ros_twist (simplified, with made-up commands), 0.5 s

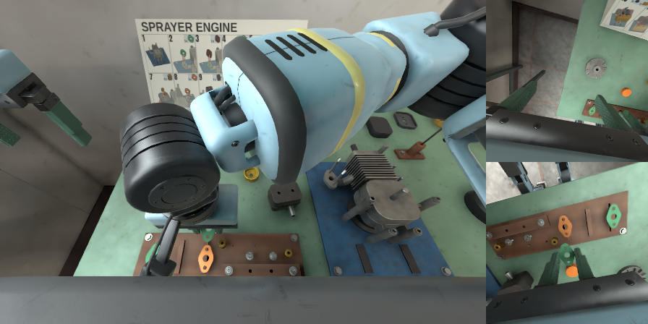R 305 63 66, 1 0 -100, 0 100 0, 29. L 413 320 185, 0 0 -100, 0 -100 0, 110. Base. Head 0 54. Camera 212 0 397, 58 0 -81, 0 -100 0

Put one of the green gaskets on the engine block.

right_twist: {linear: {x: 0.081, y: -0.184, z: 0.061}, angular: {x: 0.00, y: 0.00, z: 0.00}}
right_gripper: {position: 0.026}
left_twist: {linear: {x: 0.000, y: 0.000, z: 0.000}, angular: {x: 0.00, y: 0.00, z: 0.00}}
left_gripper: {position: 0.110}
cmd_vel: {linear: {x: 0.001, y: -0.001}, angular: {z: 0.000}}
head: {pan: 0.00, tilt: 0.00}
